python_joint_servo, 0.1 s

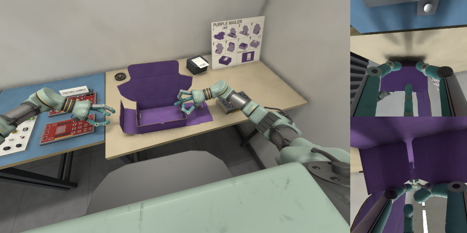R joints 40 38 -48 72 -75 74 20, 536 -123 88, 8 95 -32, -76 26 59, 10, tips 0 0 146, 17 10 108, -17 9 108. L joints 68 47 -87 65 -70 77 6, 546 236 71, -3 -73 -69, 88 31 -37, 52, tips 0 27 147, 23 -13 146, -42 -24 146. Torso joints 444. Base. Head -13 55. Camera 95 -15 628, 55 -13 -82, -22 -98 0
right.servo_j([0.702, 0.669, -0.838, 1.261, -1.307, 1.295, 0.351])
right.gripper.move(0.010)
right.move_thumb(0.000, 0.000, 0.146)
right.move_index(0.017, 0.010, 0.108)
right.move_middle(-0.017, 0.009, 0.108)
left.servo_j([1.183, 0.823, -1.521, 1.138, -1.225, 1.343, 0.104])
left.gripper.move(0.052)
left.move_thumb(0.000, 0.027, 0.147)
left.move_index(0.023, -0.013, 0.146)
left.move_middle(-0.042, -0.024, 0.146)
torso.move(0.444)
base.move(0.000, 0.000, 0.000)
head.move(-0.221, 0.964)

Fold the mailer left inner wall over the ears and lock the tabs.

right.servo_j([0.692, 0.662, -0.835, 1.243, -1.302, 1.299, 0.325])
right.gripper.move(0.013)
right.move_thumb(0.000, -0.004, 0.148)
right.move_index(0.019, 0.010, 0.110)
right.move_middle(-0.017, 0.010, 0.109)
left.servo_j([1.164, 0.790, -1.512, 1.187, -1.226, 1.269, 0.185])
left.move_index(0.023, -0.014, 0.146)
head.move(-0.219, 0.963)
